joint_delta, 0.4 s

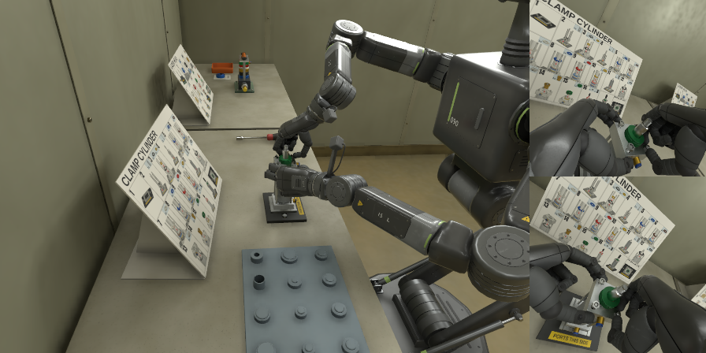R joints 108 22 -108 102 63 -78 98, 523 -58 148, 0 0 -100, 98 -22 0, 0, tips 18 35 105, 19 58 106, 7 43 73, -10 40 65, -22 39 59. L joints 62 40 -74 99 50 -15 95, 543 -9 146, 0 -94 -34, -100 0 0, 52, tips 15 -14 124, 23 -80 125, 6 -81 125, -10 -43 56, -22 -42 51. Torso joints 272. Base. Camera 683 778 614, -9 -85 -53, -100 9 2

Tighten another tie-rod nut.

R474372517341616274811501t500505498i500497500m500500494r500501495l501501496 L500499499499501501499485t503463490i498520496m500517496r499500501l501501501 B500500500
